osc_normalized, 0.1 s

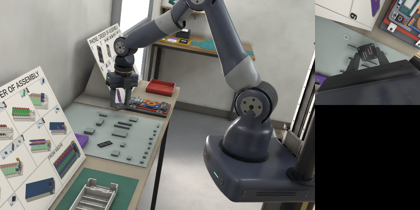R 444 -302 53, 1 0 -100, -93 -36 -1, 49. Base. Camera 589 927 584, -21 -90 -39, -98 17 14

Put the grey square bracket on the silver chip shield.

[-0.084, -0.120, -0.001, -0.003, 0.009, -0.180, 0.19, 0.000, 0.000, 0.000]
